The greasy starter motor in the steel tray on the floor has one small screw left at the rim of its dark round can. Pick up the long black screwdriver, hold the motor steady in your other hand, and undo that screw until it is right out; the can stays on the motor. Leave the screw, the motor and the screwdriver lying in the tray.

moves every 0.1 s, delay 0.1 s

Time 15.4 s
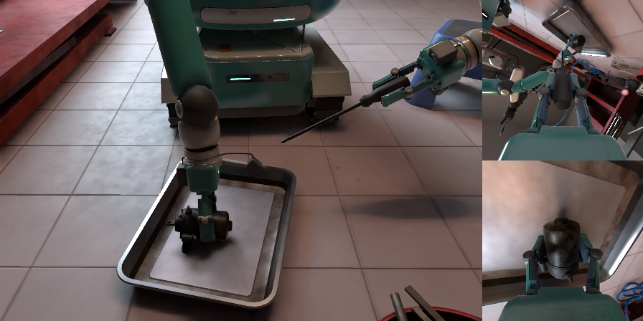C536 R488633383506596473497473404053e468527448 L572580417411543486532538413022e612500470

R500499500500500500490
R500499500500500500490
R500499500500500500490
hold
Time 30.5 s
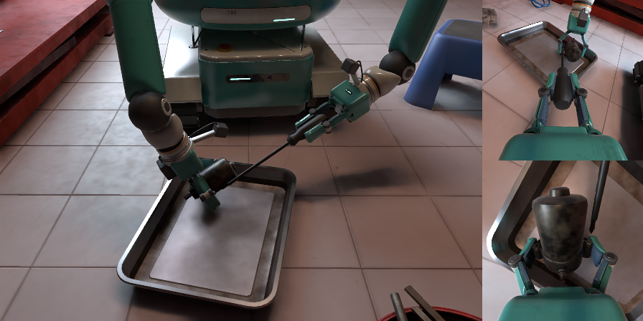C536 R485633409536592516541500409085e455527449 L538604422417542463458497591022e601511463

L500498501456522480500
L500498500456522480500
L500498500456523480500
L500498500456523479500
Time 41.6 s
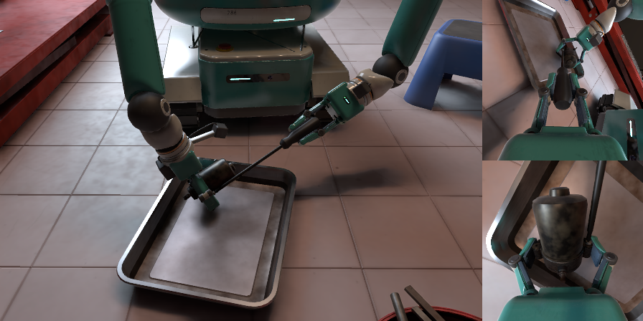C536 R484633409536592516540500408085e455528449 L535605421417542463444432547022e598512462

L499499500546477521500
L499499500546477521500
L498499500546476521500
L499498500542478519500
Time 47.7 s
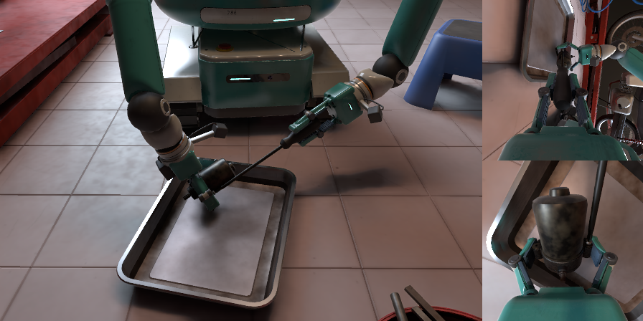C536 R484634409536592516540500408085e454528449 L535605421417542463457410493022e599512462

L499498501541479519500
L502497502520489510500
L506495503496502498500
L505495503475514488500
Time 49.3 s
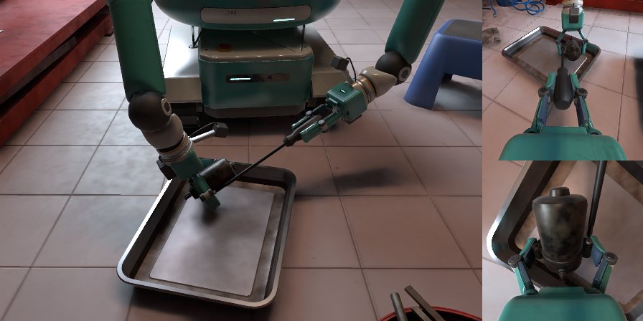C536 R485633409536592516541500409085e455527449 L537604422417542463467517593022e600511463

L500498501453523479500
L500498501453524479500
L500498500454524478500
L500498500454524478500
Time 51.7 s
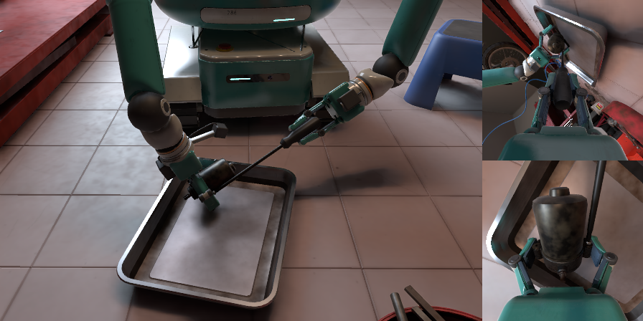C536 R485634409536592516540500408085e455528449 L535605421417542463555574461022e599512462

L498499500545476521500
L499499500546476521500
L499499500546477521500
L499499500546477521500
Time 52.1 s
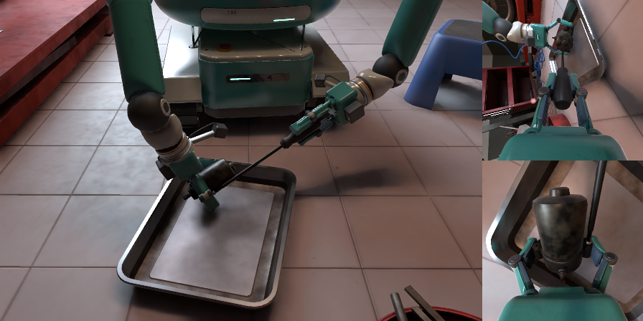C536 R484634409536592516540500408085e455528449 L535605421417542463530589534022e599512462

L498499500546477521500
L498499500546477521500
L498499500546477521500
L499499500546477521500
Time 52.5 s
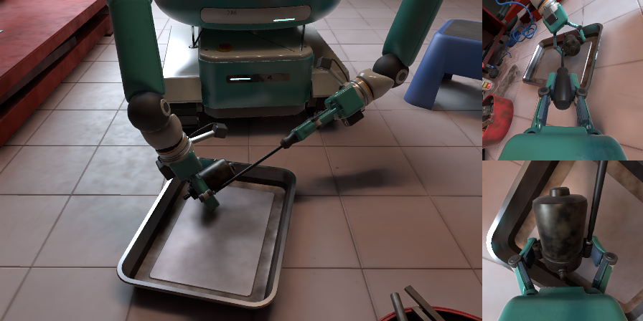C536 R484634409536592516540500408085e454528449 L535605421417542463486549586022e599512462

L499499500546477521500
L498499500546477521500
L498499501546477521500
L498499501546477521500
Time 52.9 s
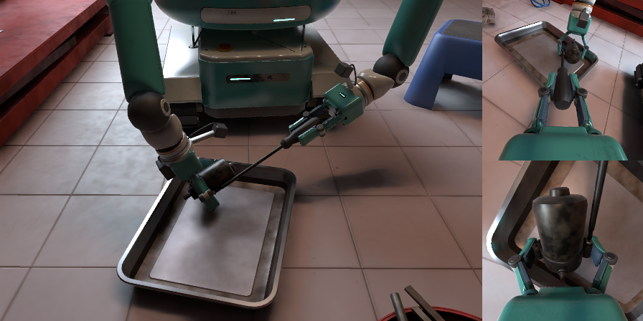C536 R484634409536592516540500408085e454528449 L535605421417542463451478584022e599512462

L498499500546477521500
L498499500546477521500
L498499500546477521500
L498499501546477521500
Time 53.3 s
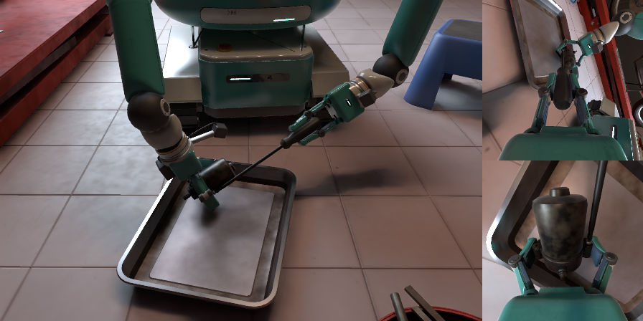C536 R484634409536592516540500408085e454528449 L535605421417542463446421530022e599512462

L498499501546477521500
L499498500546477521500
L499498500541479519500
L502497502520489510500
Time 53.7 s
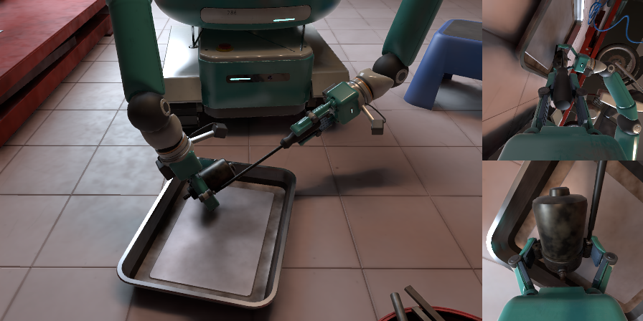C536 R484634409536592516540500408085e454528449 L535605421417542463475413457022e599512462

L506495503496502498500
L505495502474514488500
L502497501461520482500
L500499501455523480500
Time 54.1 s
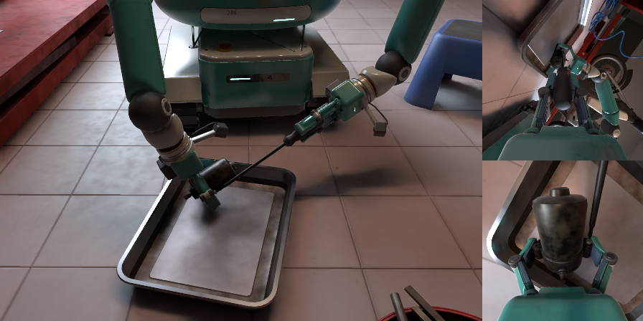C536 R485633409536592516541500409085e455527449 L537604422417542463475414456022e600511463

L500498501454524479500
L501498500454524479500
L500498500454523479500
L500498500453523479500
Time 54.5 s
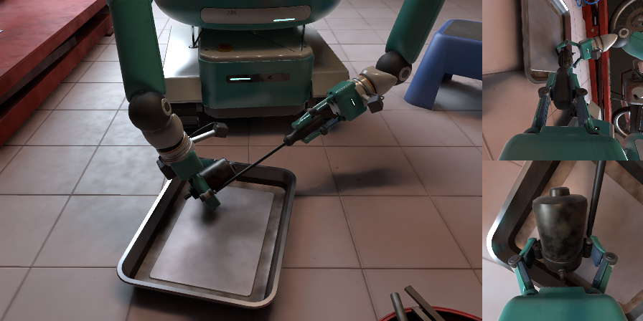C536 R485633409536592516541500409085e455527449 L537604422417542463446421529022e600511463

L500498500453524479500
L500498500454524479500
L500498500454524478500
L500498500453524478500
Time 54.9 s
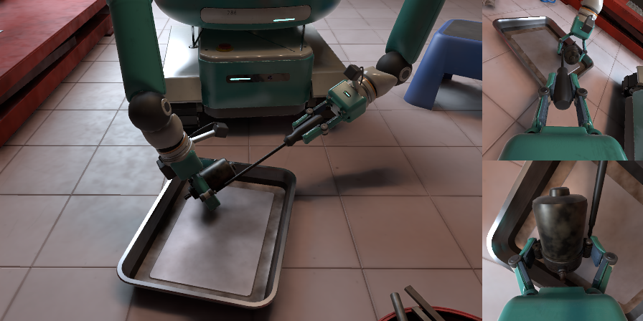C536 R485633409536592516541500409085e455527449 L537604422417542463451479585022e600511463

L500498500453524479500
L500498501454523479500
L500498501454523479500
L500498500454524479500
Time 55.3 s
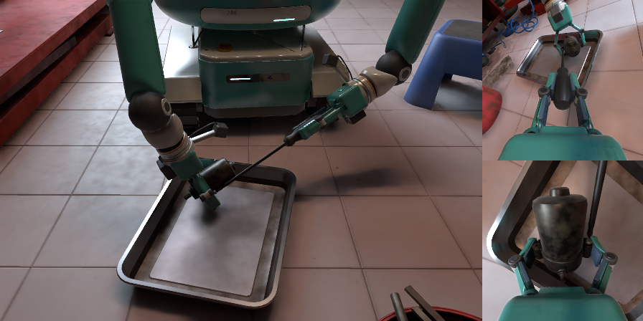C536 R485633409536592516541500409085e455527449 L537604422418542463488551585022e600511463

L500499500454524479500
L500498500453524479500
L500498500453524478500
L500498500454523478500
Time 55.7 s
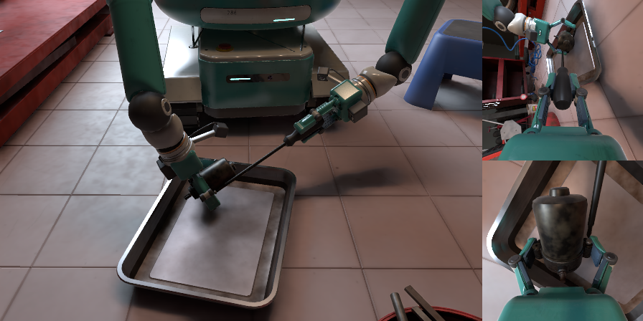C536 R485633409536592516541500409085e455527449 L537604422417542463532590530022e600511463

L500498500454523479500
L500498500454524479500
L500498500456523479500
L499498500466518484500
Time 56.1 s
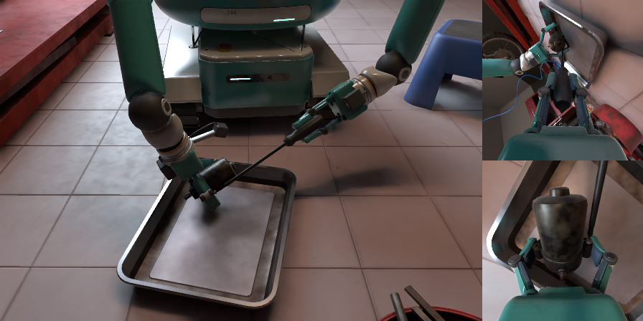C536 R485633409536592516541500409085e455527449 L537604422417542463556570455022e600511463

L498499500478511490500
L498500499489505496500
L497500499496502499500
L497500498
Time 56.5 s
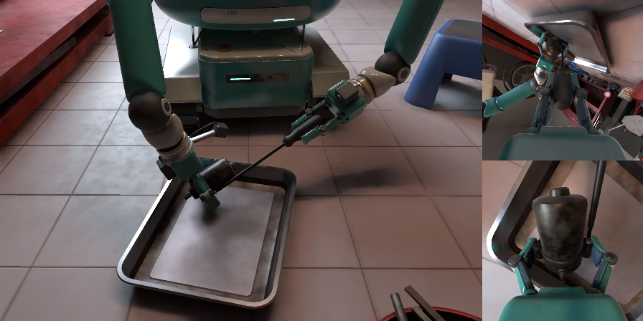C536 R485633409536592516541500409085e455527449 L536604422417542463554539425022e600512462

L496500498
hold
L498499500
hold
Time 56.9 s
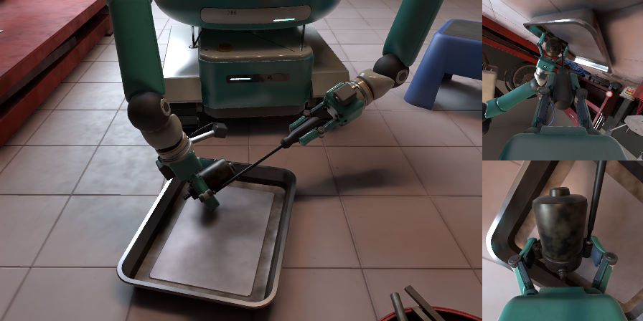C536 R485633409536592516540500408085e455528449 L535605421417542463553538424022e599512462

hold
L499499500519490508500
L499499500537481517500
L499499500545477520500
L499499500546476521500
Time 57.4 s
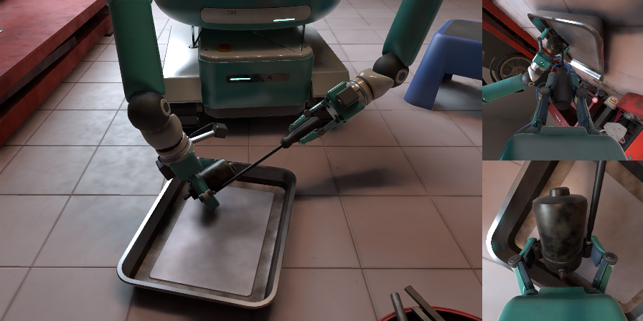C536 R485633409536592516540500408085e455528449 L535605422417542463556562445022e599512462

L499499500546476521500
L499499500546477521500
L499499499546477521500
L498499500546477521500
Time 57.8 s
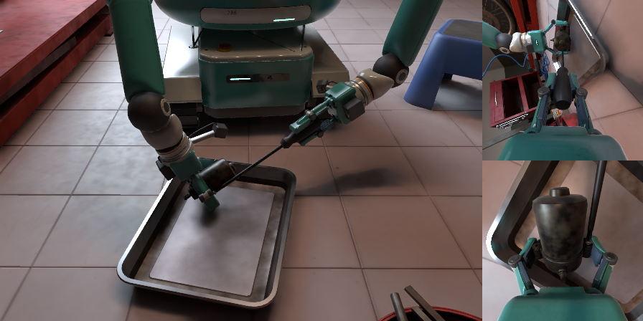C536 R485634409536592516540500408085e455528449 L535605421417542463539591516022e599512462

L498499500546476521500
L498499500546476521500
L499499500546477521500
L499499500545477521500
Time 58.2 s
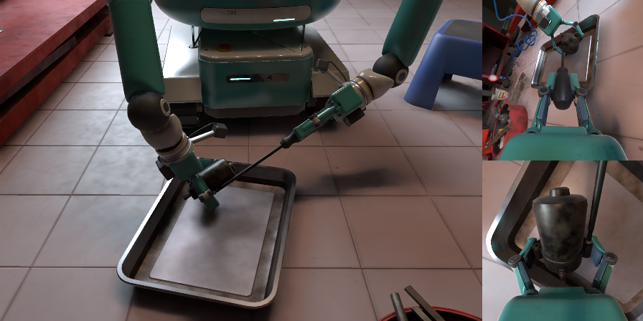C536 R484633409536592516540500408085e455528449 L535605421417542462497563577022e599512462

L499499500546477521500
L498499500546477521500
L498499500546477521500
L498499501546477521500
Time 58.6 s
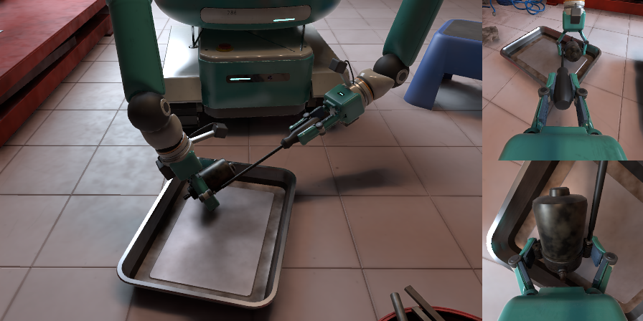C536 R484634409536592516540500408085e455528449 L535605421417542463457497590022e599512462

L498499500546477521500
L498499500546477521500
L498499500546477521500
L498499501546476521500
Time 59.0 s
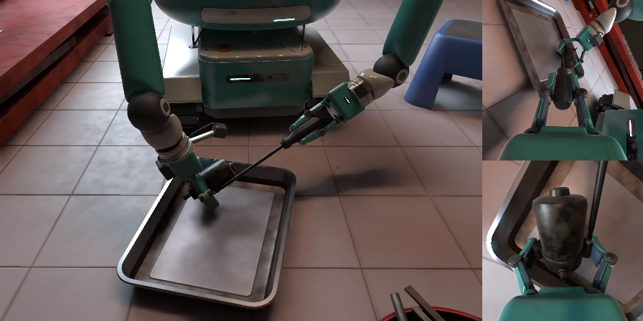C536 R484634409536592516540500408085e454528449 L535605421417542463444432547022e599512462

L498499501546476521500
L499499500546477521500
L499499500546477521500
L499498500541479519500
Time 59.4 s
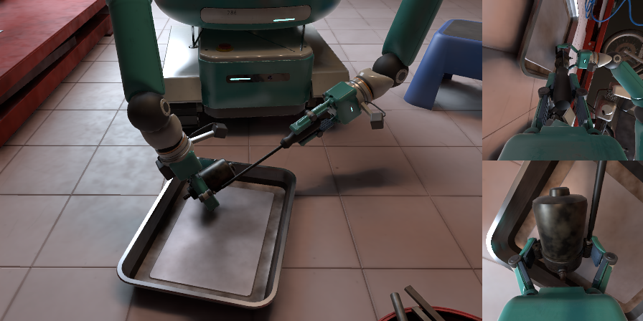C536 R484634409536592516540500408085e455528449 L535605421417542463465410474022e599512462

L502497502520489510500
L506495503496502498500
L505496503474513488500
L502497501461520482500
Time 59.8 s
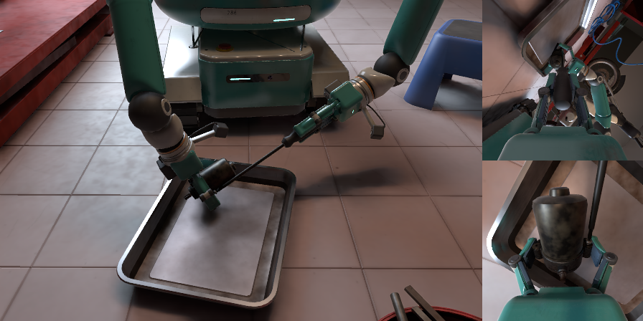C536 R485633409536592516541500409085e455527449 L536604422418542462484419444022e600512462

L500498500455523480500
L500498500454524479500
L500498500454524478500
L500498500453524478500
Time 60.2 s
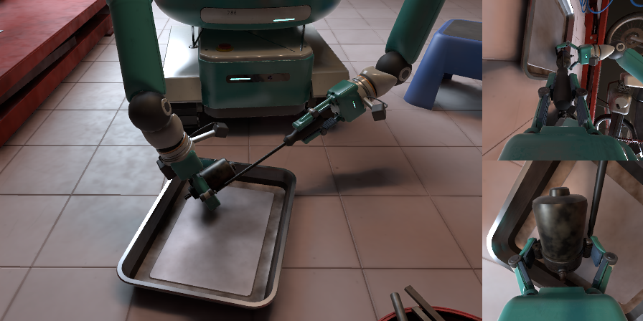C536 R485633409536592516541500409085e455527449 L537604422417542463451413510022e600511463

L500498500453524479500
L500498501454524479500
L500498500454523479500
L500498500454523479500
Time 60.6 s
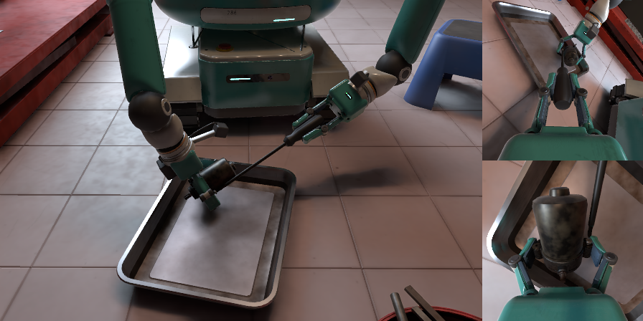C536 R485633409536592516541500409085e455527449 L537604422417542463446462575022e600511463

L500498500454524479500
L501498500454524479500
L501498500453524479500
L500498501453524479500
